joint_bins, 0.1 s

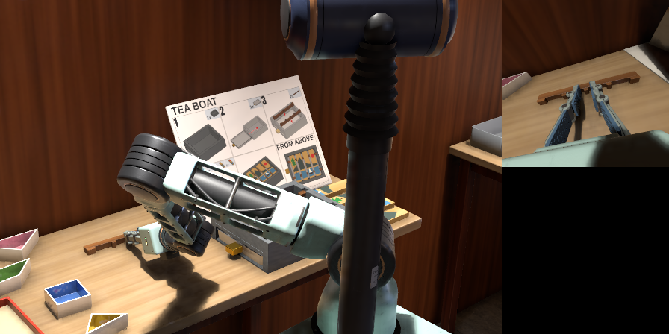R joints -41 69 -47 114 3 -49 -134, 705 -22 23, 91 -12 -40, -12 -99 2, 23. Torso joints 407. Base. Camera -718 921 943, 68 -62 -40, -67 -74 1

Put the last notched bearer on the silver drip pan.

128 128 128 128 128 128 128 0 128 128 128 128
